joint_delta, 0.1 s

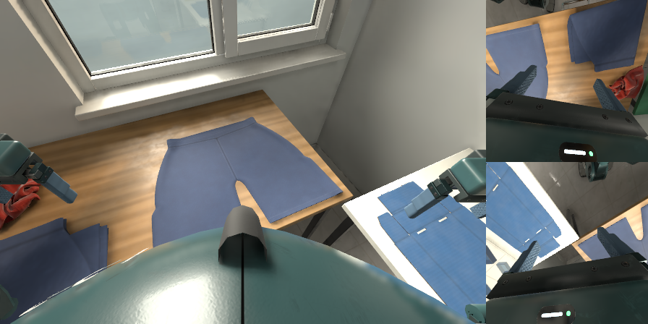R joints 85 98 -83 138 -88 91 -140, 269 -361 1051, 0 0 -100, 0 100 0, 110. L joints 19 105 -22 132 99 -78 36, 294 375 1060, 0 0 -100, 0 100 0, 110. Torso joints 474. Base. Head 0 52. Camera 105 0 1396, 62 0 -78, 0 -100 0

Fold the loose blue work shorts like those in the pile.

B508504495
